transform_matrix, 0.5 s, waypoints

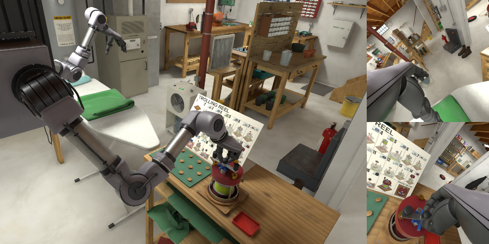R 549 -469 208, 0 1 -100, 95 -32 0, 15, tips 15 32 124, 22 62 124, 5 63 124, -11 41 59, -27 38 54. L 592 425 415, 0 0 -100, -100 0 0, 96, tips 15 12 123, 26 -105 124, 5 -106 125, -16 -106 122, -40 -102 103. Base. Camera -108 -871 805, 61 61 -51, 73 -68 7
right matrix: 0.322 0.947 0.000 0.549 0.947 -0.322 0.007 -0.469 0.006 -0.002 -1.000 0.208; gripper: 0.015; thumb: 0.015 0.032 0.124; index: 0.022 0.062 0.124; middle: 0.005 0.063 0.124; ring: -0.011 0.041 0.059; little: -0.027 0.038 0.054
left matrix: 0.000 -1.000 0.000 0.592 -1.000 0.000 0.000 0.425 0.000 0.000 -1.000 0.415; gripper: 0.096; thumb: 0.015 0.012 0.123; index: 0.026 -0.105 0.124; middle: 0.005 -0.106 0.125; ring: -0.016 -0.106 0.122; little: -0.040 -0.102 0.103
base: 0.000 0.000 0.000

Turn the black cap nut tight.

right matrix: 0.794 0.608 0.003 0.551 0.608 -0.794 0.000 -0.469 0.002 0.002 -1.000 0.208; gripper: 0.017; thumb: 0.016 0.031 0.124; index: 0.022 0.063 0.125; middle: 0.005 0.064 0.124; ring: -0.012 0.041 0.060; little: -0.027 0.038 0.055
left matrix: 0.000 -1.000 0.000 0.593 -1.000 0.000 0.000 0.424 0.000 0.000 -1.000 0.415
